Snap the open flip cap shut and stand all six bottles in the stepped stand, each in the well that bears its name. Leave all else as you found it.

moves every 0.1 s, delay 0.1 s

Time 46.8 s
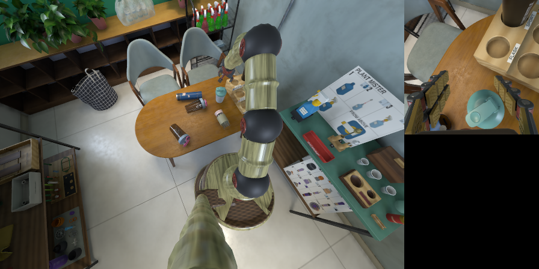C569 R545706444509588547580522445079e545568338

R451507493491512514500
R451510494490511516500
R451514494490511517500
R452519494489511519500
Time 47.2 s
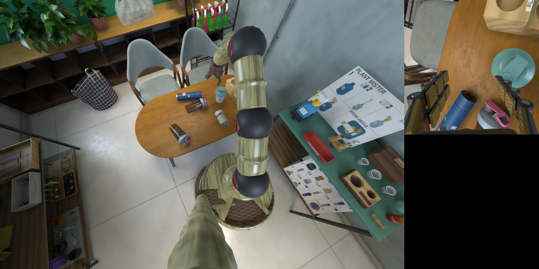C569 R523710441498594534563527427079e537571341

R452523494488511520500
R452525495488511522500
R452526495488511523500
R453526495488511525500
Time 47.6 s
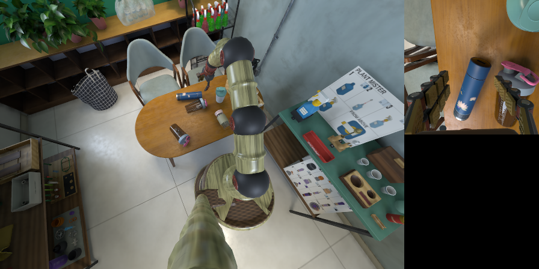C569 R502721438475595518541527413079e533582347

R454525495489510525500
R460522496491509524500
R467518497493508522500
R478512498496506517500
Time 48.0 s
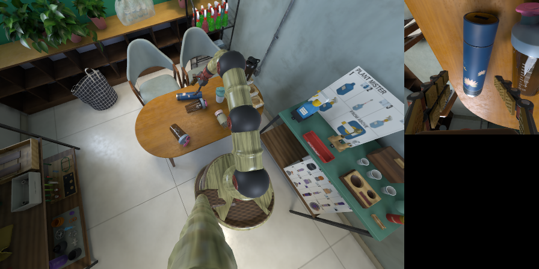C569 R482732436446584509519522404079e532599354

R488506499499504511500
R496501499500502506500
hold
hold
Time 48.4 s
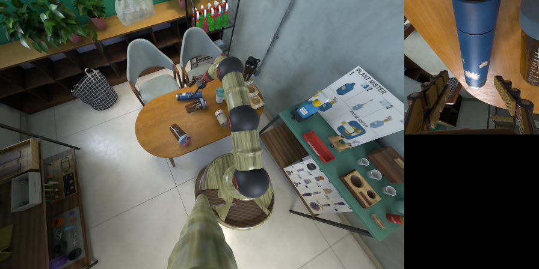C569 R476735435436576509511521403079e533607356

hold
hold
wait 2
R503498500
hold
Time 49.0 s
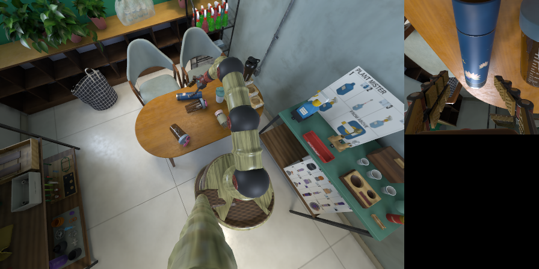C569 R476736436436576509511521403079e533607356

hold
hold
R500502500
R500506501
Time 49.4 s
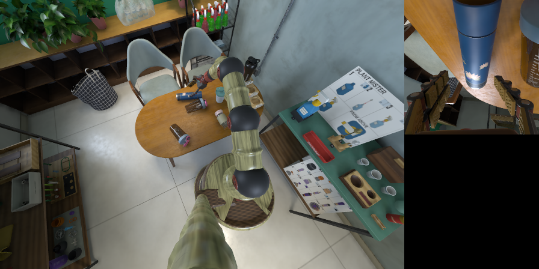C569 R477736436436576509511521403079e533608356

R500513500500500501500
R500518500
R501523499
R501524500
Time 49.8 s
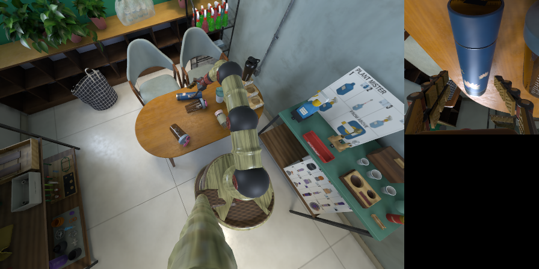C569 R477743436435576509511521403079e533614357

R501523499
R501521499
R501514499
R501508499
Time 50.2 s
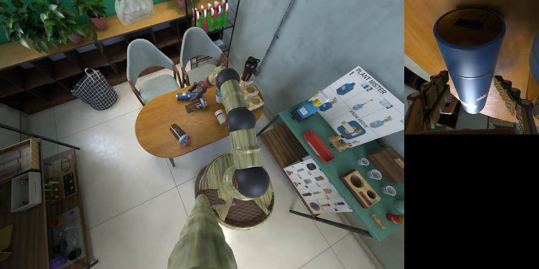C569 R477754437435576508511521403079e533624358

R501502499
hold
hold
R501497499500500500460
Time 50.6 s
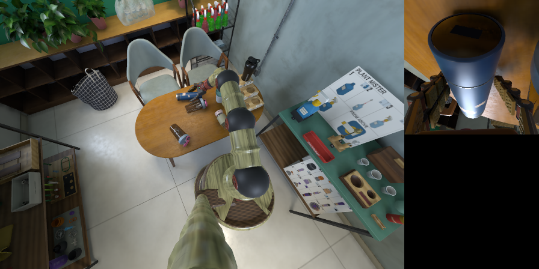C569 R477755437435576509511521403079e533626359

R501498499500500500460
R500498499500500500460
hold
hold
R501497499500500500460
